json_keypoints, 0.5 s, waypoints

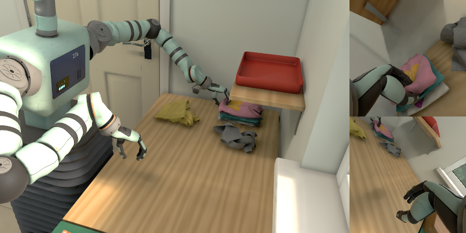R 380 -128 152, 0 0 -100, 94 35 0, 30, tips 13 18 104, 18 61 105, 3 61 105. L 574 471 61, 33 6 -94, -93 -17 -34, 25, tips 14 -19 105, 18 -57 105, 3 -57 105. Base. Camera 707 -765 723, -25 82 -52, 95 30 2
{"right": {"points": [379.8, -127.1, 271.9, 356.9, -136.2, 151.9, 403.8, -118.9, 152.0], "thumb": [12.6, 18.1, 104.3], "index": [18.0, 60.7, 105.2], "middle": [3.5, 60.7, 105.4]}, "left": {"points": [534.5, 464.4, 173.9, 553.1, 467.6, 53.3, 595.3, 475.2, 68.5], "thumb": [14.2, -19.0, 104.8], "index": [17.8, -57.1, 105.3], "middle": [3.4, -56.9, 105.1]}, "base": [0.0, 0.0, 0.000]}

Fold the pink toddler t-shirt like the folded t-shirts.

{"right": {"points": [379.6, -127.0, 272.0, 356.6, -136.3, 151.9, 403.5, -119.0, 152.1], "thumb": [12.5, 18.6, 104.3], "index": [18.0, 60.1, 105.1], "middle": [3.5, 60.2, 105.3]}, "left": {"points": [510.4, 459.2, 280.9, 491.6, 457.3, 158.8, 550.1, 462.7, 163.9], "thumb": [13.0, -13.3, 104.8], "index": [17.8, -65.7, 105.4], "middle": [3.4, -65.9, 105.1]}}
